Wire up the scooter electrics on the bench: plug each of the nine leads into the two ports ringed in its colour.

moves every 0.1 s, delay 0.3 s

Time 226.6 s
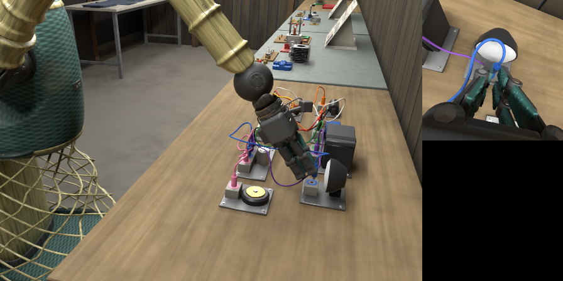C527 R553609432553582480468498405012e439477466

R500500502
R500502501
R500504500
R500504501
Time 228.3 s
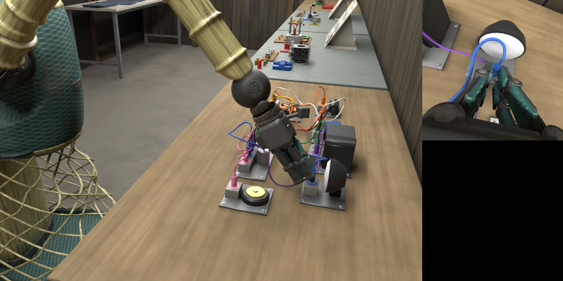C527 R552613434555581480468498405012e442479470

R499506500
R500502500
R500500500
R500498500
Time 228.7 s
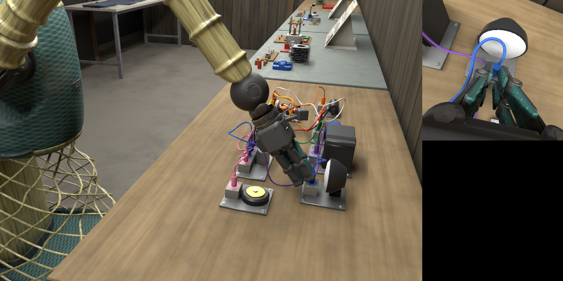C527 R552614434556581480468498405012e443479470

hold
R500498500
hold
hold
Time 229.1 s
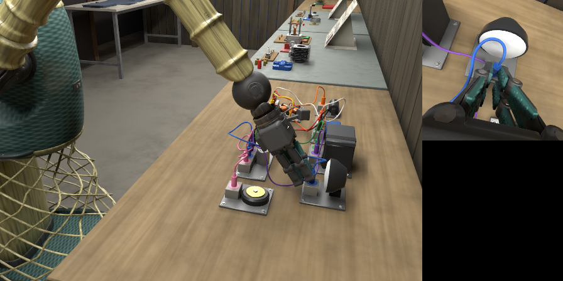C527 R552614434553582480468498405012e442479468

R500500500500500500500
hold
hold
hold
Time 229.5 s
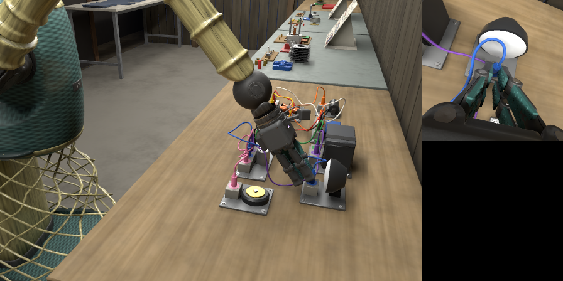C527 R552614434553582480468498405012e442479468

R500500500500500500510
hold
hold
hold
R497496501
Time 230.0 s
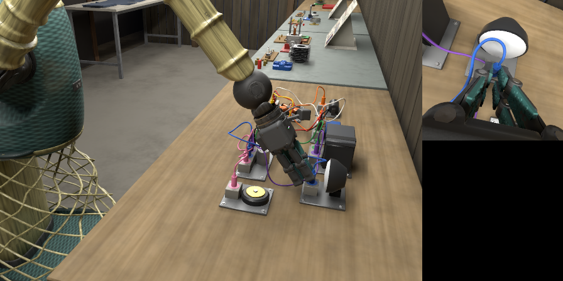C527 R552614433553582480468498405015e442479468

R492487503
R485476506499500499500
R479466509
R474460510500500500540
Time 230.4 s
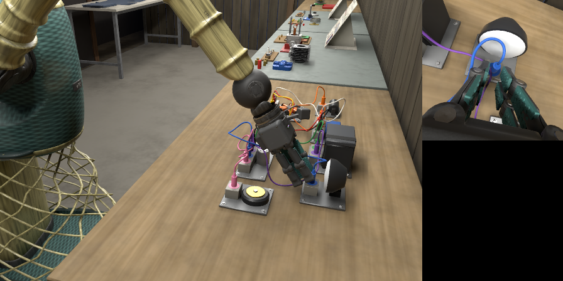C527 R551613434553583480468498405022e441479468

R472456511500500501540
R470454511500500501540
R469452513500500501540
R470453512500500500540
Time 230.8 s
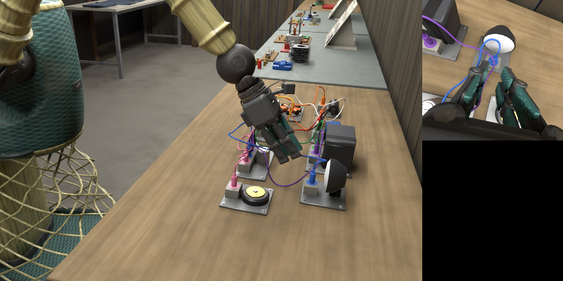C527 R542598437554582480468498405032e430467472

R471456511500500500535
R474460510
R479466509
R484474507
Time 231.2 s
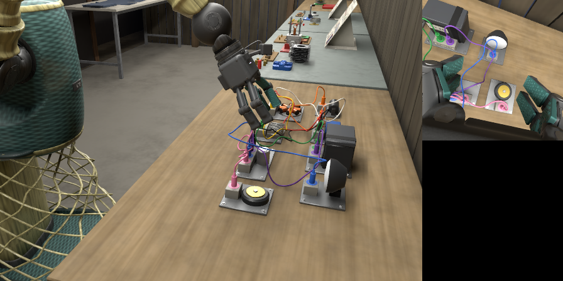C527 R527575443554582479468497405111e405451476

R490484504
R494491502
hold
R500499501
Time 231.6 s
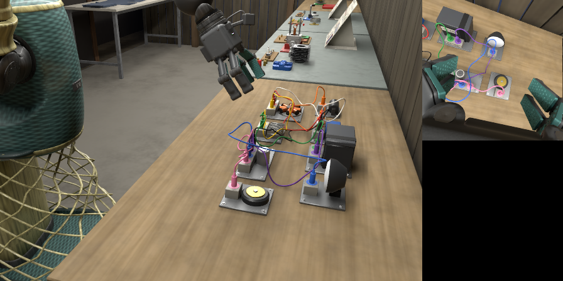C527 R520564446554582479468497405112e394446477

hold
hold
hold
hold
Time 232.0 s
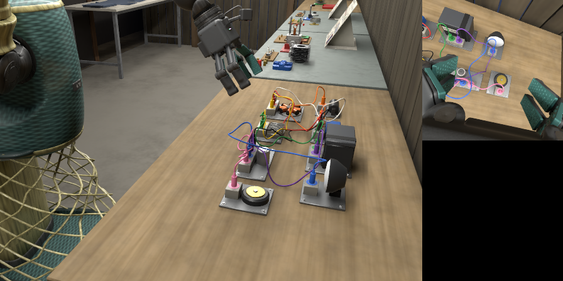C527 R519563446554582480468497405112e391445477

hold
R500500500
hold
hold
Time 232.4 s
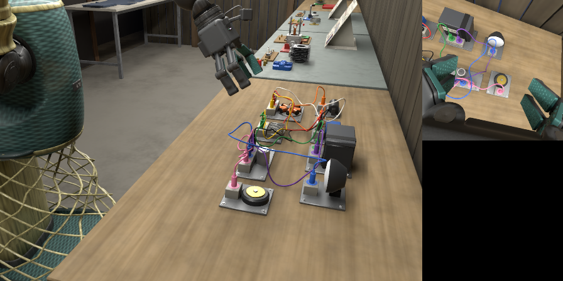C527 R519563446554582480468497405112e391445477

hold
hold
hold
